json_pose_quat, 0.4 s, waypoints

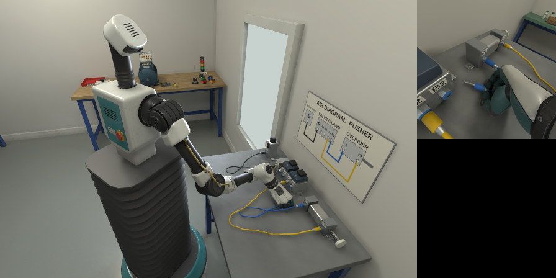R 393 -582 -3, 37 -16 -92, -40 -92 0, 0, tips 17 35 106, 19 55 107, 7 43 68, -10 41 61, -21 40 55. Base. Camera -447 -729 892, 66 51 -55, 61 -79 -1
{"arm": {"position": [0.393, -0.582, -0.003], "rotation": [0.041, 0.958, -0.199, 0.202], "gripper": 0.000, "thumb": [0.017, 0.035, 0.106], "index": [0.019, 0.055, 0.107], "middle": [0.007, 0.043, 0.068], "ring": [-0.010, 0.041, 0.061], "little": [-0.021, 0.040, 0.055]}, "base": [0.000, 0.000, 0.000]}

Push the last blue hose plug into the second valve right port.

{"arm": {"position": [0.394, -0.582, 0.032], "rotation": [0.042, 0.958, -0.198, 0.202], "gripper": 0.001, "thumb": [0.018, 0.042, 0.103], "index": [0.020, 0.049, 0.105], "middle": [0.007, 0.044, 0.064], "ring": [-0.010, 0.042, 0.057], "little": [-0.021, 0.040, 0.052]}}
